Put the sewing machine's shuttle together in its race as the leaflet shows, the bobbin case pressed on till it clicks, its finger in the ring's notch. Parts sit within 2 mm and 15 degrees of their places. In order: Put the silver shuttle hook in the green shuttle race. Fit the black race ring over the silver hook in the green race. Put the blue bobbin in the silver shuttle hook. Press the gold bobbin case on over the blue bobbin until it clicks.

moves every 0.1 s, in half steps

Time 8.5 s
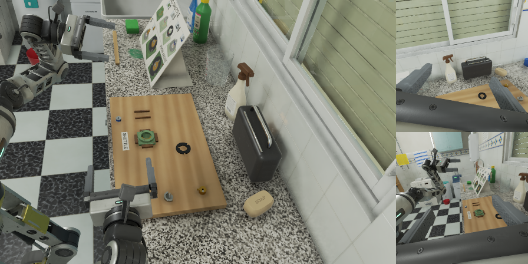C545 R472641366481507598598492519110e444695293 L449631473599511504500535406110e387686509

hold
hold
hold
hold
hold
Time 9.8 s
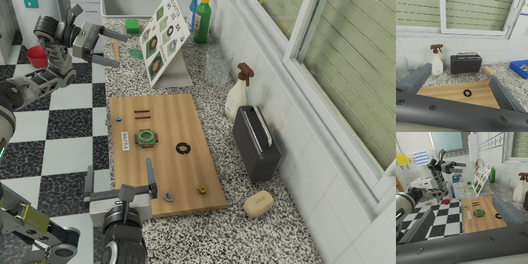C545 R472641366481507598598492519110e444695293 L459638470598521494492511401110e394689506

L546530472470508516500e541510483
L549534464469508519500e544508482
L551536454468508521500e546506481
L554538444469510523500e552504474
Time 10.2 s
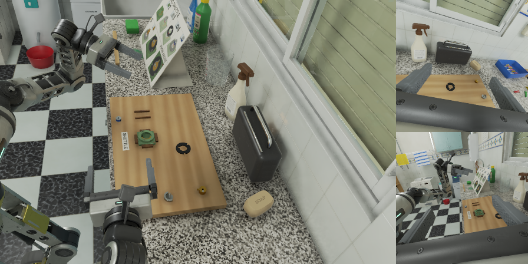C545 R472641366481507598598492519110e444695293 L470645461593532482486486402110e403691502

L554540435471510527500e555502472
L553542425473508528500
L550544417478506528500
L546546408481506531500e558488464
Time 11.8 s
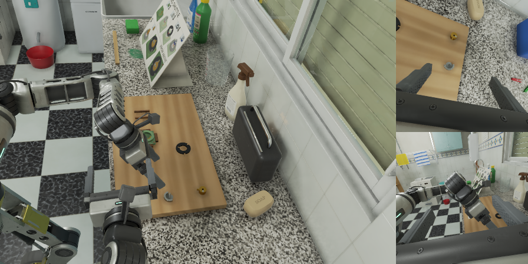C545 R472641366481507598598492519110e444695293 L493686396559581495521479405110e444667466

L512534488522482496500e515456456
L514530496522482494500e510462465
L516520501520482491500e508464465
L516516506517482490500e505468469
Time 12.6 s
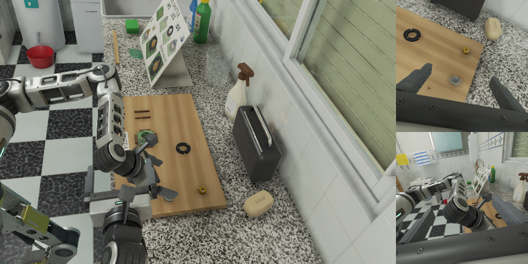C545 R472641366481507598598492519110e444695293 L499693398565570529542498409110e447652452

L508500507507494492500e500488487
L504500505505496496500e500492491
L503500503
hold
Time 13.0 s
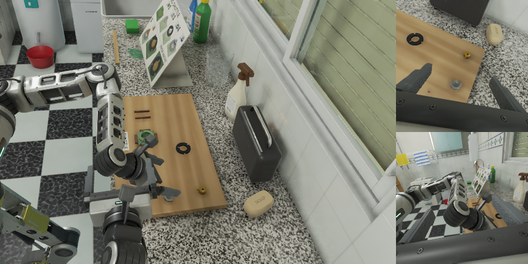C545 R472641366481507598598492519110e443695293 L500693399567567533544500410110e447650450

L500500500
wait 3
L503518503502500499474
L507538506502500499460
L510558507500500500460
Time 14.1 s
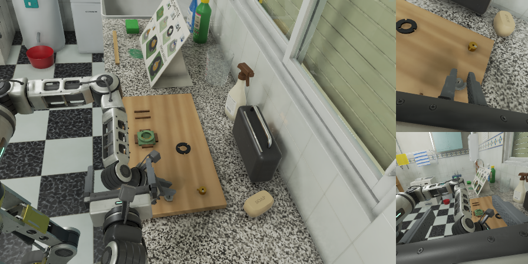C545 R472641366481507598598492519110e443695293 L503711400567567533545500411020e448660450

L500532500
L500514500
L500504500
hold
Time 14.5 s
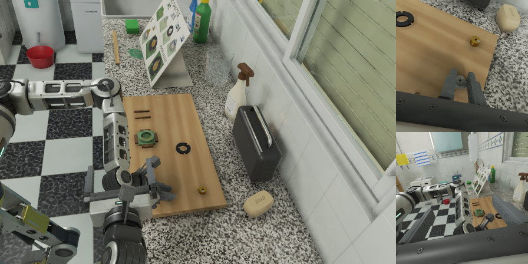C545 R472641366481507598598492519110e443695293 L503715400567567533545500410020e448662450

L500500500500500500480
hold
hold
hold
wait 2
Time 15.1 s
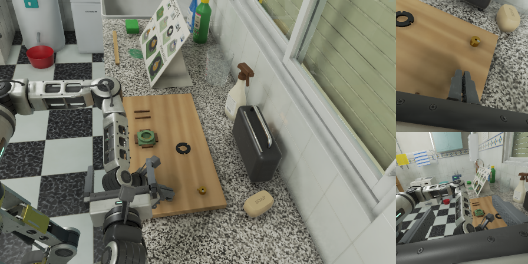C545 R472641366481507598598492519110e443695293 L503715400567567533545500411004e448662450

L500482500500504500500
L499466503500510500500
L496462511500520500500
L493468519500530500500
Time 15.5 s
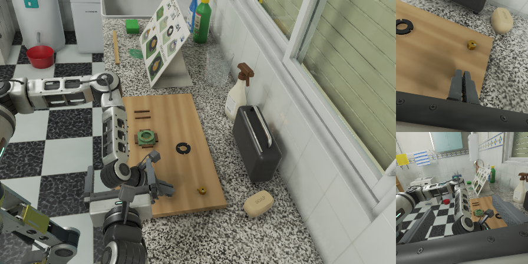C545 R472641366481507598598492519110e443695293 L502709401569567528538500407004e447659454

L488472527500534500500
L485476534500536500500e467476581
L483482539500538500500
L483484543500538500500
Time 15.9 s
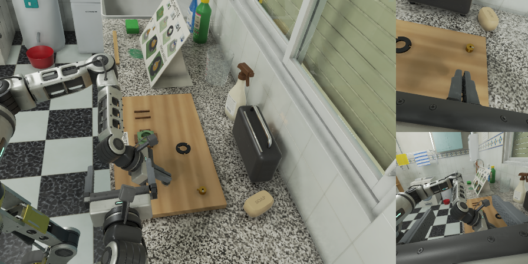C545 R472641366481507598598492519110e443695293 L499704408574566509512500401004e441654471

L479488545501536502500
L479488545501536502500
L478490548500536500500
L479490549500536500500
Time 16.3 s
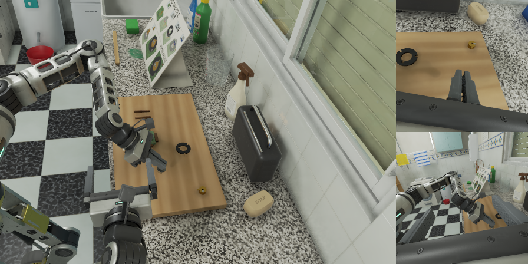C545 R472641366481507598598492519110e443695293 L495702418574567489485501401004e428654490

L477492550500538500500
L476494549500538500500e416498561
L476496549500538500500e418498551
L479494549501536502500e426506541
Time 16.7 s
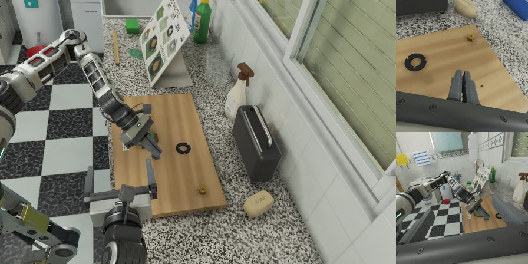C545 R472641366481507598598492519110e444695293 L490700428568567469459501409004e410655503

L478496552501536502500
L477498550500538500500
L476500549500538500500
L476500549500538500500
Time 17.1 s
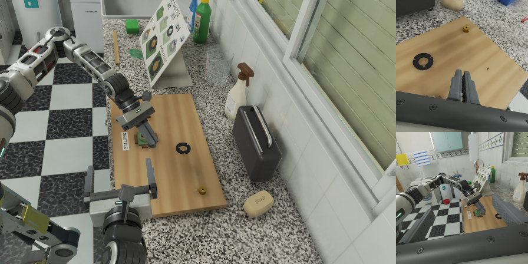C545 R472641366481507598598492519110e444695293 L485700439557567453436500423004e397658509

L477502546500538500500
L477502546500540500500
L476502544502540499500
L477504541502538499500
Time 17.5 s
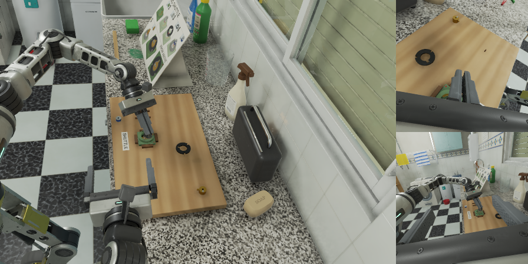C545 R472641366481507598598492519110e444695293 L480700449542567439418500443004e391662511

L479506541500538500500
L482508537500538500500
L485512529500538500500
L488514521500534500500
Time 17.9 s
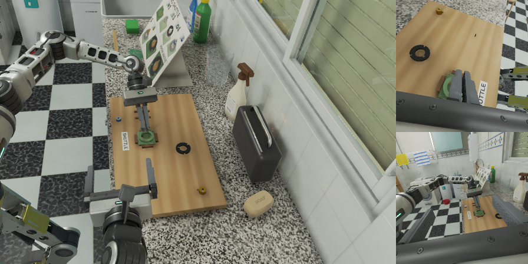C545 R472641366481507598598492519110e444695293 L476702457524567430405500468004e392663510

L492516512500524500500
L496518506500514500500
L498514501500508500500
hold
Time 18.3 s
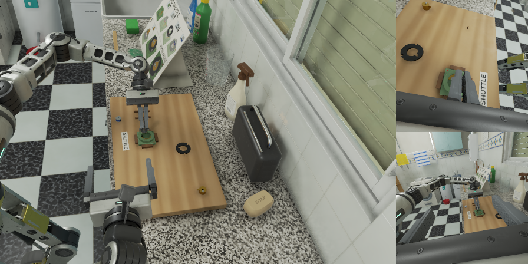C545 R472641366481507598598492519110e444695293 L475705459515567427402500480004e396664509

hold
hold
L508502498
L513506499
L511512499e509494496
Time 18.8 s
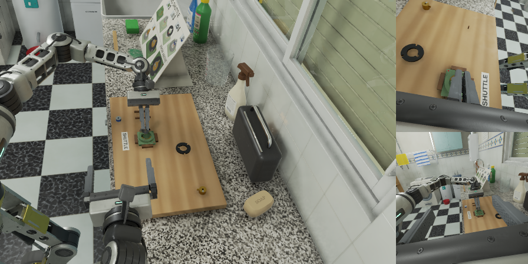C545 R472641366481507598598492519110e444695293 L476706458515567427402500480004e397664509

L504514500
L502516499
L500516500
L500510500
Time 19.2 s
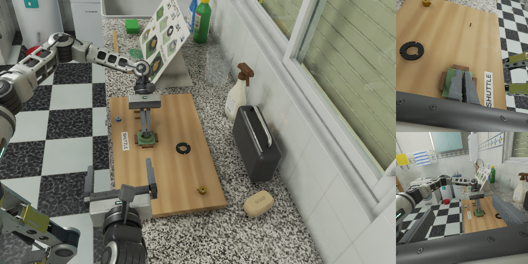C545 R472641366481507598598492519110e444695293 L477709458515567427402500480004e398663509

L500504500
hold
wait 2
L500502500
L500506500
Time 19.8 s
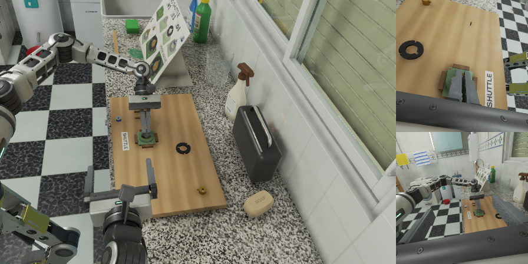C545 R472641366481507598598492519110e444695293 L477710458515567427402500480004e398664509

L500508500
L501506502
hold
hold
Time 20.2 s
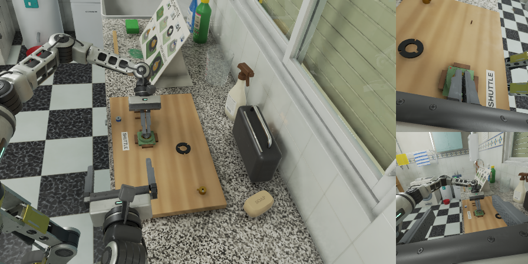C545 R472641366481507598598492519110e444695293 L477711459515567427402500480004e398664509

hold
L499502498
L500504500
L498508501
L500508500
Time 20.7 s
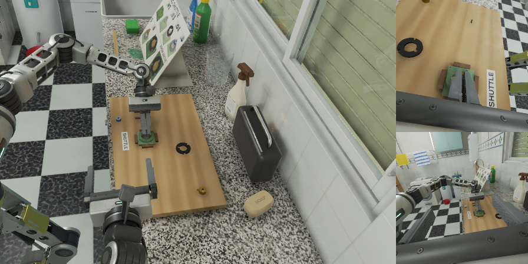C545 R472641366481507598598492519110e444695293 L477712458515567427402500480004e398664509

L500506500
hold
hold
L500500500502500499514
hold
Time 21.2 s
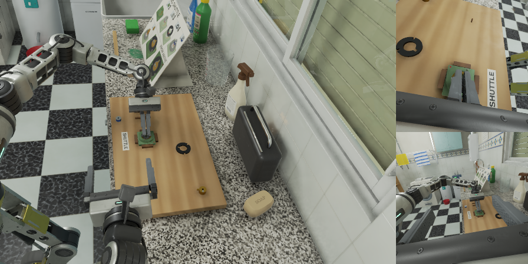C545 R472641366481507598598492519110e444695293 L477712458515567427402500480015e398664509

L500500500500500500500
hold
hold
hold
L500490500500494500500
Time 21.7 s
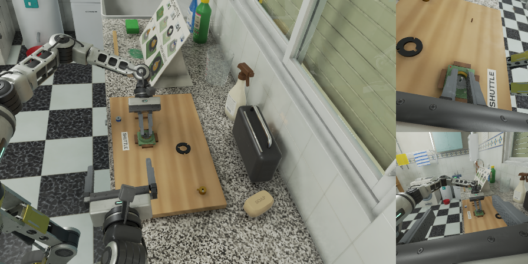C545 R472641366481507598598492519110e444695293 L477712458515567427402500480018e398664509

L500478500500484500500
L504474500500474500500
L508478498500468500500
L512482497500464500500
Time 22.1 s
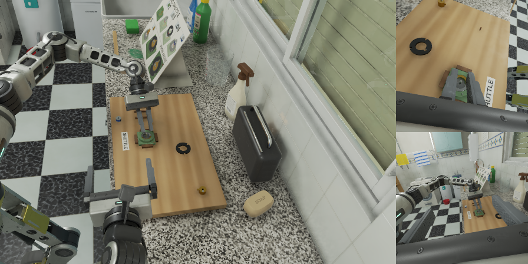C545 R472641366481507598598492519110e444695293 L478707458529567432408500461018e393664510

L514484498500462500503
L518486496500460500500
L519490498500460500505
L521492497499462498500
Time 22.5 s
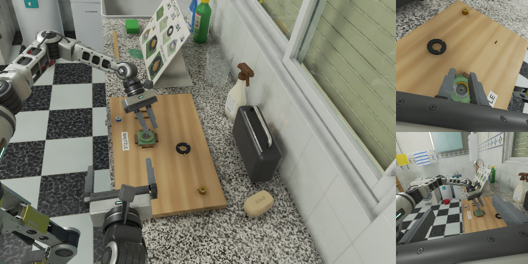C545 R472641366481507598598492519110e444695293 L482705458548567443423501436026e388663511

L522492496500462500506
L524492495500462500500
L524494495500462500505
L522498496500460500500
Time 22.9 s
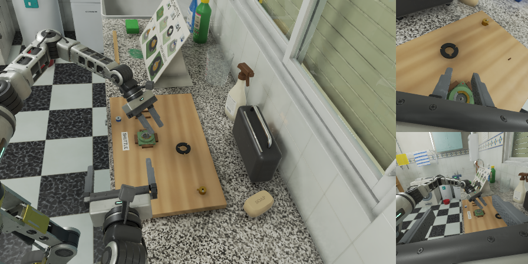C545 R472641366481507598598492519110e444695293 L487703457561567458443501418037e388663511

L522498496500460500505
L524496495500460500500e524484495
L524498495498462501506e532484492
L525498497500460500500e537484489
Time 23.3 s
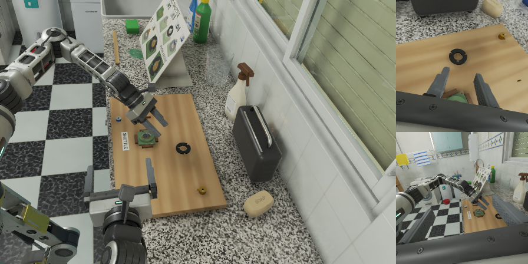C545 R472641366481507598598492519110e443695293 L492703456571567477468500405048e393660510

L525500497500460500505
L527498496499460498500
L525500497499460498505
L524500495500460500500
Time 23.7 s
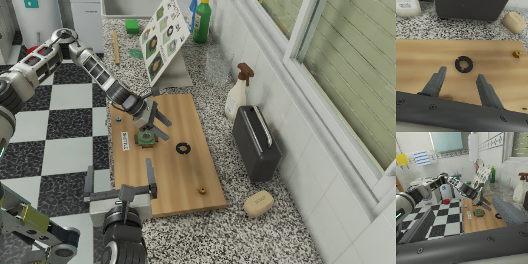C545 R472641366481507598598492519110e444695293 L497703455575566498497501400058e403658506

L524502495500462500505
L524502495500462500500
L522504496498460501506e557488465
L522504496498460501500e557486461
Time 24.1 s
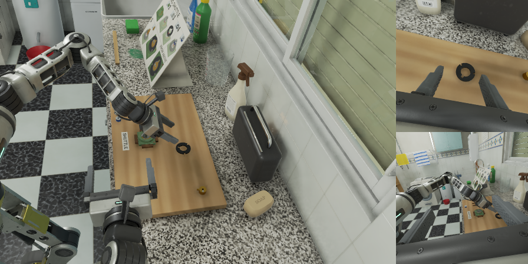C545 R472641366481507598598492519110e444695293 L502703454572567519525500403069e416656500

L522504496500462500506
L521508497500462500500
L520508495500462500500
L520510495500462500500
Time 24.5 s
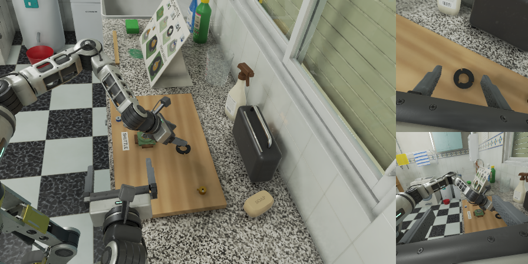C545 R472641366481507598598492519110e444695293 L507705453564567538551500414075e427655490

L518510496500462500500
L516512497500462500500
L514514498502462499500
L512516497500462500500
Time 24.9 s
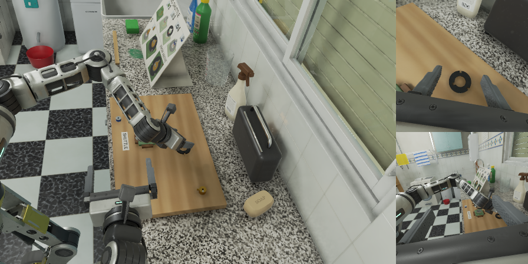C545 R472641366481507598598492519110e444695293 L510708453551567555573500432075e437657479

L508520498500466500500
L503520501500476500500
L500522500500484500500
L500514500
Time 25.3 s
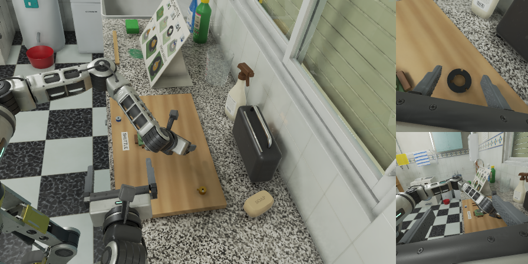C545 R472641366481507598598492519110e444695293 L511712452541567562583500445075e441660471

hold
hold
hold
L503512505500500500492
L507524510500500500489e500504500
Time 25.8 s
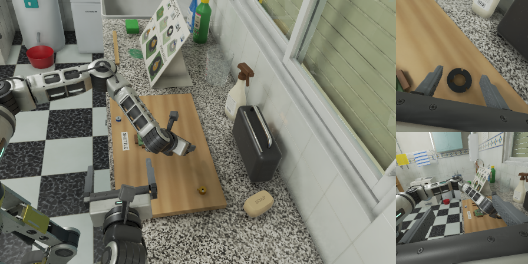C545 R472641366481507598598492519110e444695293 L511713453541567562583500445067e442661471

L504528509
L503520503
L500512500
hold
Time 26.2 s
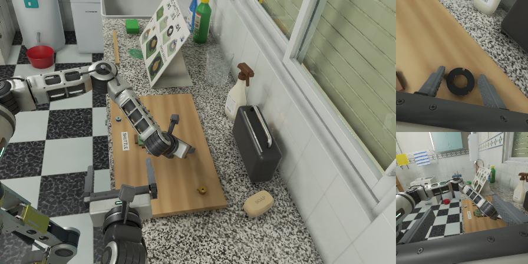C545 R472641366481507598598492519110e443695293 L512717454541567562583500445064e442663471

hold
L500500500500500500474
hold
hold
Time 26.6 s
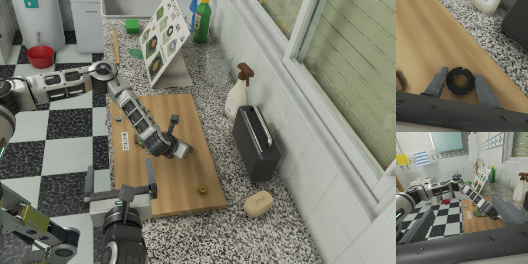C545 R472641366481507598598492519110e443695293 L512717454541567562583500445052e442663471

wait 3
L500486500500504500500
L500472500500510500500
L498468501500522500500
L496474502500530500500
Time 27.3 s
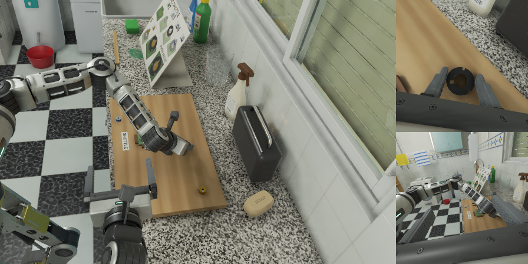C545 R472641366481507598598492519110e443695293 L512713454546567559579500438052e440660474

L492480502500536500500
L490482502500538500500
L487486501500538500500
L487488501500536500500
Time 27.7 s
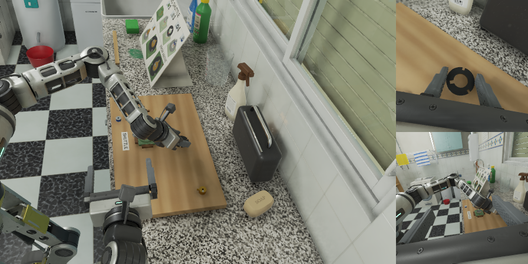C545 R472641366481507598598492519110e443695293 L510709454560567544559500419052e432657485

L485488500500536500500
L483490501500538500500
L483490501500538500500
L484492503500538500500e449492541
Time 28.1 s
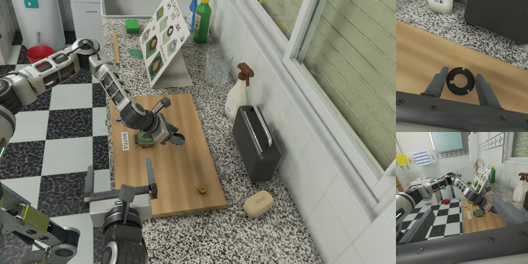C545 R472641366481507598598492519110e443695293 L506707454570567526535500406052e423657494

L481492502500536500500
L481494502500536500500
L481496502501538502500
L481494502501538502500
